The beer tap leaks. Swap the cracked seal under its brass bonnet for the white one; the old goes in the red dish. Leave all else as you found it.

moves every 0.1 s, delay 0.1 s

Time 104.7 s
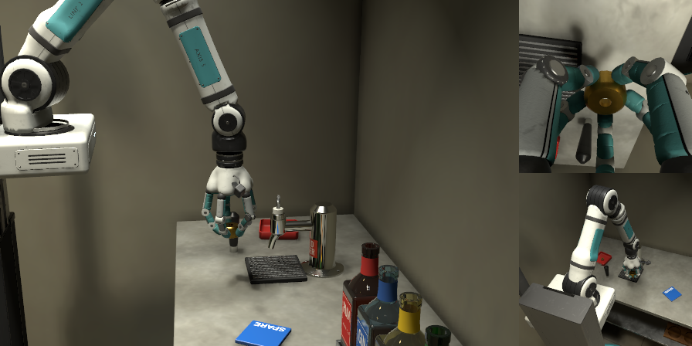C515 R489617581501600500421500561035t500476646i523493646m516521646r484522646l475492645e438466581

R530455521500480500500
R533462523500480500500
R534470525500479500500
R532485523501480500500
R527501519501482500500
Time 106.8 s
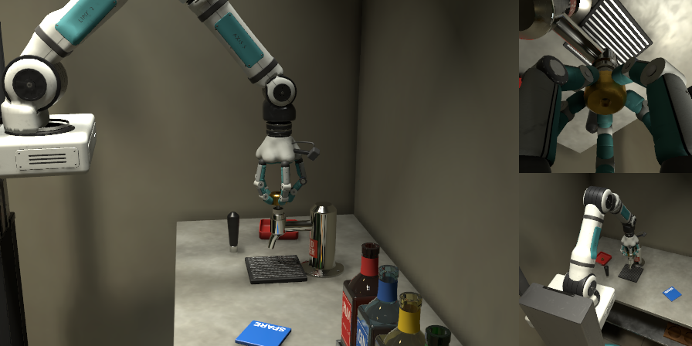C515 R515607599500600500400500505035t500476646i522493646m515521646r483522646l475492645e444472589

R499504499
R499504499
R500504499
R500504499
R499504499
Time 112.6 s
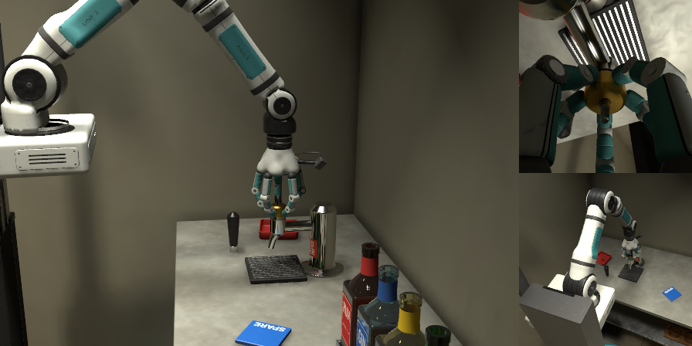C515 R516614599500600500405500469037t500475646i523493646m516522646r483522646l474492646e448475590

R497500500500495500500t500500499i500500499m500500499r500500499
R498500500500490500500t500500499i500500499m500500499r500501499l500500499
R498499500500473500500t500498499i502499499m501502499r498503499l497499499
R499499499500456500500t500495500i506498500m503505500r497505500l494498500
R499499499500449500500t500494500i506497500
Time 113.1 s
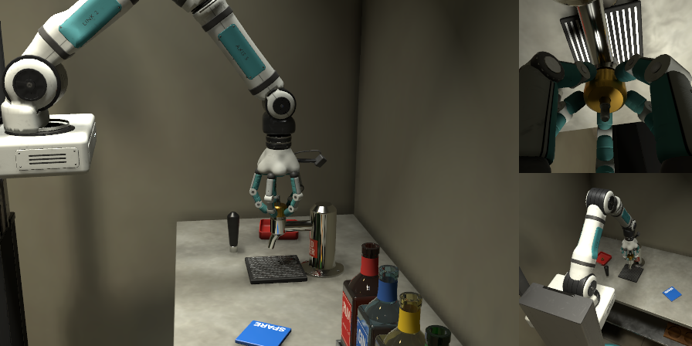C515 R515614599500600500419500441043t500471646i527492646m517523646r481524646l472491646e448475590

R499499499500448500500m502503501r500502501l498499501
R499499499500448500500t500499501i502499501
R500499499500449500500
R500499500500449500500
R499499500500448500500
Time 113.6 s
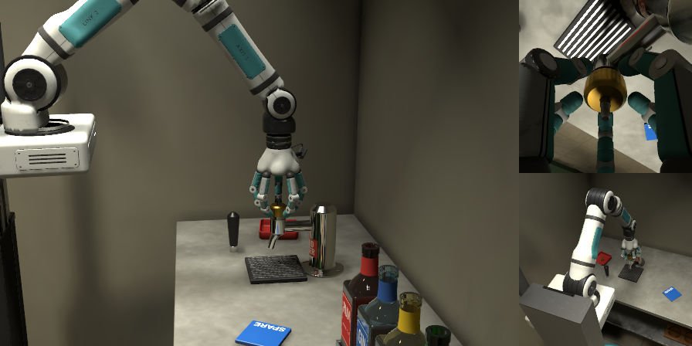C515 R515614599500600500505500400051t500467647i532489647m519527646r480527647l468490647e448475590

R499499499501448500500
R499499499501448500500
R499500499500448500500
R499500499500448499500
R500499499500449500500
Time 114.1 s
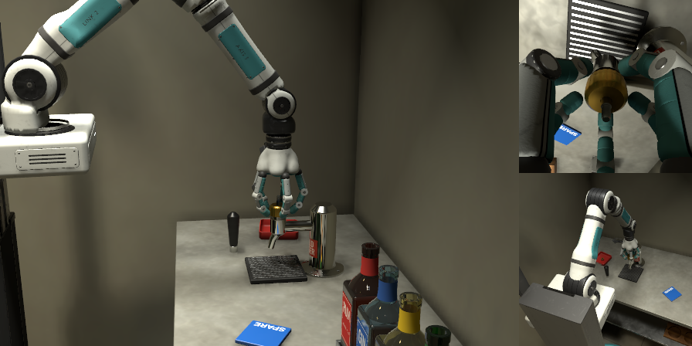C515 R515614599500600500587500450051t500467647i532489647m520527646r480527647l468490647e448475590

R500498499500449500500
R499499499500448500500
R499500499500448500500
R499499499500448500500
R499499499500448500500
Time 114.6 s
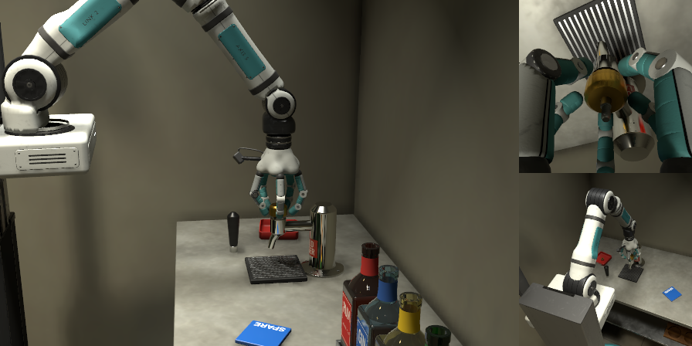C515 R515614599500600500589500545051t500467647i532489647m520527646r480527647l468490647e448475590

R499499499500449500500
R499499499500449500500
R499499499500448500500
R499499500500448500500
R499499500500448500500
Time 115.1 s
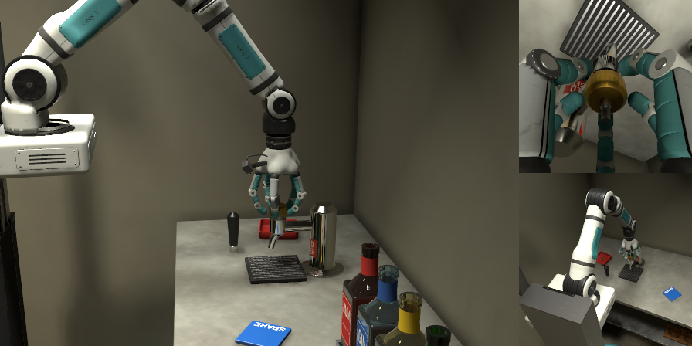C515 R515614599500600500511500599051t500467647i532489647m520527646r480527647l468490647e448475590

R500499499500448500500
R500499499500448500500
R499500499500449500500
R499500499500449500500
R499499499501448500500
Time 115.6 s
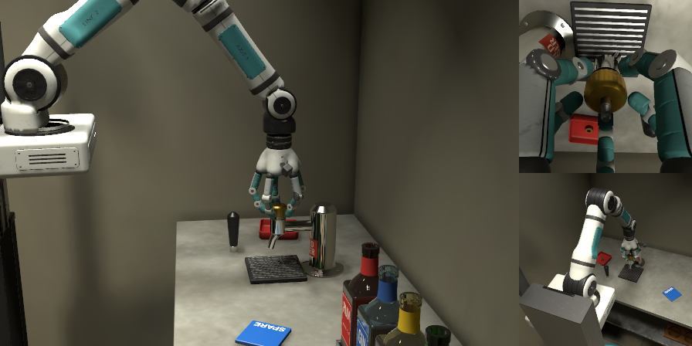C515 R515614599500600500423500564051t500467647i532489647m520527646r480527647l468490647e448475590

R499499499501448500500
R499499499500462499500
R499499499500483499500
hold
hold
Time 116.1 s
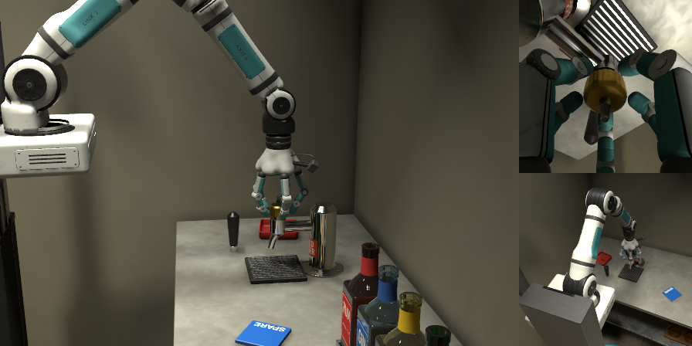C515 R515614599500600500400500504051t500467647i532489647m519527646r480527647l468490647e448475590

R499499499500501500500t500504500i497501500m499498500r501498500l502501500
R499499500500502500500t500506500i495502500m497496500r503496500l505502500
Rt500506499i495502500r503496500
R499499499500501500500t500506500i494502500m497496500r503496500l505502500
R499499499500502500500t500501500i494502500m497496500r503496500l505501500
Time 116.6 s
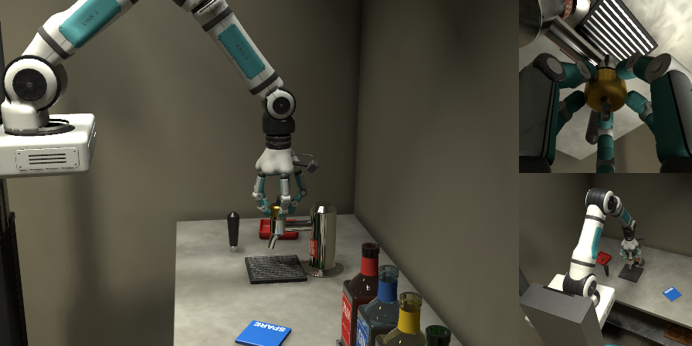C515 R515614599500600500400500506041t500472647i528491647m517524647r483524647l472491647e448475590

R499499499500503500500i494502500m497496500r502498500l505501500
R499499499500509500500t500507497i493503496m496495497r504494497l506502497
R499500499500518500500t500518491i479507488m488484489r512482489l519506489
R499500499500532500500t500527485i468511478m481474480r519473479l531510479
R499499499500545500500t500528483i466511475m479472477r521471476l534510476
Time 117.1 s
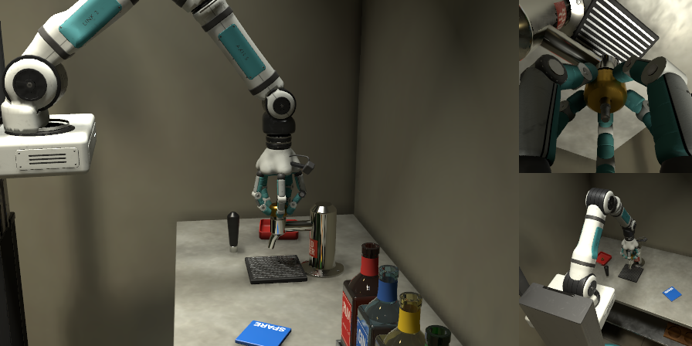C515 R515614599500600500404500528036t500474647i524492647m515521646r484521646l475493646e448475590

R499498499500551500500t500527484i466511476l533510478
R499498499500553500500l533509478
R499498499501553500500i466510477
R499498499501553500500
R499498500500553500500
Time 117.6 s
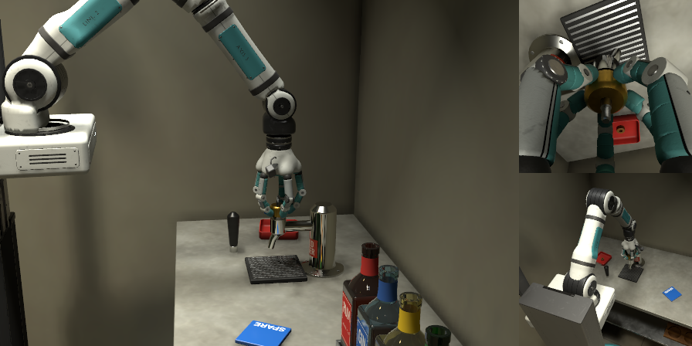C515 R515614599500600500470500595035t500475646i524493646m515521646r484521646l476493646e448475590

R499498500500552500500
R499498500500552500500
R499498499500553500500
R499498499500553500500
R499498499500552500500
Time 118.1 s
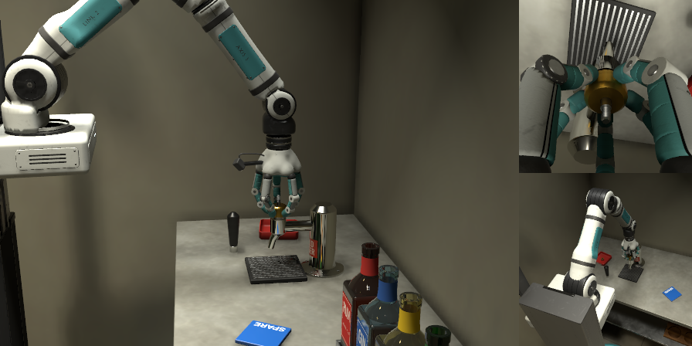C515 R515614599500600500564500577035t500475646i524493646m515521646r484521646l476493646e448475590

R499498499500552500500
R499498499500553500500
R499498499500553500500t500526485i466509476r522472477
R499498499500552500500
R499498499500552499500
